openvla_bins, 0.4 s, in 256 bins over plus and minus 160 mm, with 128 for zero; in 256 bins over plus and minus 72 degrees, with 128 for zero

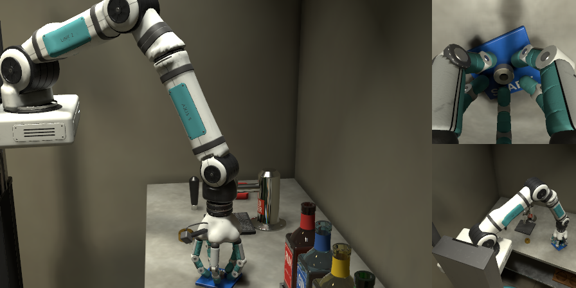R 8 299 1203, 0 97 26, 21 -25 94, 40, tips 0 -28 147, 26 -9 147, 17 23 146, -16 22 146, -27 -9 146. Camera 623, 0 -97 -26

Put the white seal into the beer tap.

128 128 127 128 129 128 40 128 134 128 123 130 128 125 124 128 131 124 128 133 129 128
